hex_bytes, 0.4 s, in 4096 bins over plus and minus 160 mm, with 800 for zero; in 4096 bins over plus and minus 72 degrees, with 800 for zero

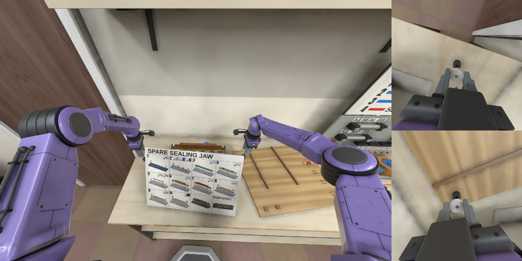R 301 623 482, 0 100 -1, -5 -1 -100, 33. L -318 623 469, 0 100 -1, -10 1 100, 32. Base. Camera 706, 0 69 72, 100 0 0

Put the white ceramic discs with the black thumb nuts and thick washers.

809803976800800800BFE8068069B9800800800BD8800800800
